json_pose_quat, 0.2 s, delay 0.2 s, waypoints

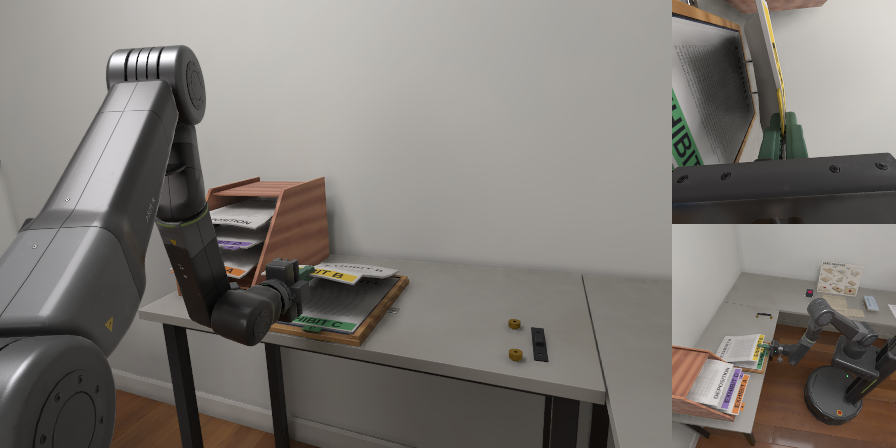R 637 299 901, 96 29 0, 0 0 100, 4. Base. Camera 36 -339 1209, 72 66 -23, 66 -75 -6
{"arm": {"position": [0.637, 0.299, 0.901], "rotation": [0.422, 0.420, 0.569, 0.568], "gripper": 0.004}, "base": [0.000, 0.000, 0.000]}

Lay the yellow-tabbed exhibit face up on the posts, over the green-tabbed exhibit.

{"arm": {"position": [0.629, 0.295, 0.887], "rotation": [0.422, 0.423, 0.570, 0.564], "gripper": 0.000}}
